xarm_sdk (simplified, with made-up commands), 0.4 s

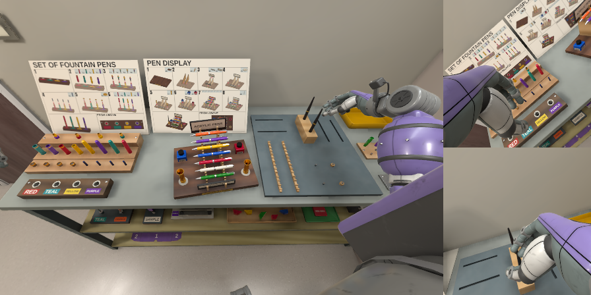R 432 -550 199, 49 44 -75, 63 -77 -4, 25, tips 15 27 125, 24 67 125, 6 67 125, -10 40 66. L 472 366 267, 0 0 -100, -86 50 0, 28, tips 15 -25 124, 24 -68 125, 6 -68 125, -10 -40 66. Base. Head -21 50. Camera 100 -28 590, 60 -23 -77, -36 -93 0
right.set_servo_cartesian([432.5, -550.3, 198.9, -177.1, -41.3, 37.3])
right.set_gripper_position(219)
right.move_thumb(15.4, 27.0, 124.6)
right.move_index(23.6, 66.7, 125.1)
right.move_middle(6.0, 66.8, 125.4)
right.move_ring(-9.8, 39.9, 65.8)
left.set_servo_cartesian([472.0, 366.0, 267.0, -180.0, -0.1, -120.2])
left.set_gripper_position(250)
left.move_thumb(14.8, -25.0, 124.4)
left.move_index(23.8, -68.4, 125.4)
left.move_middle(6.0, -68.1, 125.3)
left.move_ring(-10.2, -40.1, 66.5)
base.move(0.0, 0.0, 0.0)
head.move(-21.0, 50.0)

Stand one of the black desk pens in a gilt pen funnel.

right.set_servo_cartesian([425.5, -588.9, 127.3, -180.1, -45.2, 29.5])
right.set_gripper_position(217)
right.move_thumb(15.5, 26.5, 124.6)
right.move_index(23.4, 66.1, 125.1)
right.move_ring(-9.8, 40.2, 65.3)
left.set_servo_cartesian([472.2, 366.1, 266.8, -180.0, -0.1, -120.2])
left.move_thumb(14.9, -24.9, 124.4)
left.move_index(23.8, -68.3, 124.6)
left.move_middle(6.0, -68.2, 125.4)
left.move_ring(-10.2, -40.1, 66.6)
head.move(-21.0, 49.9)
